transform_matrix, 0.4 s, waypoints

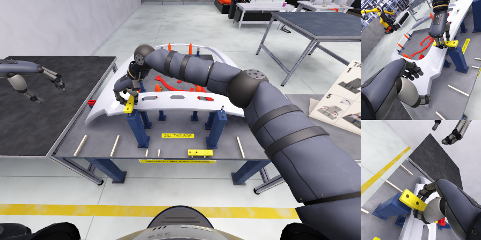R 548 217 302, 10 2 -100, 2 100 2, 25, tips 15 26 125, 23 66 125, 6 66 126, -10 43 56, -22 42 51. L 480 440 402, 7 -5 -100, -82 57 -8, 52, tips 15 -13 124, 21 -80 126, 4 -81 125, -12 -81 122, -27 -83 109. Base. Head 0 50. Camera 127 1 685, 64 0 -77, 0 -100 0
right matrix: -0.995 0.017 0.096 0.548 0.019 1.000 0.022 0.217 -0.096 0.024 -0.995 0.302; gripper: 0.025; thumb: 0.015 0.026 0.125; index: 0.023 0.066 0.125; middle: 0.006 0.066 0.126; ring: -0.010 0.043 0.056; little: -0.022 0.042 0.051
left matrix: -0.574 -0.816 0.069 0.480 -0.819 0.572 -0.047 0.440 -0.001 -0.084 -0.996 0.402; gripper: 0.052; thumb: 0.015 -0.013 0.124; index: 0.021 -0.080 0.126; middle: 0.004 -0.081 0.125; ring: -0.012 -0.081 0.122; little: -0.027 -0.083 0.109
base: 0.000 0.000 0.000
head: 0.001 0.874

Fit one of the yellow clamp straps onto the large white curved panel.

right matrix: -0.995 0.017 0.097 0.547 0.019 1.000 0.022 0.217 -0.097 0.024 -0.995 0.297; gripper: 0.010; thumb: 0.017 0.044 0.120; index: 0.023 0.057 0.123; middle: 0.006 0.057 0.122; ring: -0.010 0.044 0.056
left matrix: -0.574 -0.816 0.069 0.480 -0.819 0.572 -0.047 0.440 -0.001 -0.084 -0.997 0.402; thumb: 0.015 -0.014 0.124; index: 0.021 -0.080 0.125; ring: -0.012 -0.082 0.122
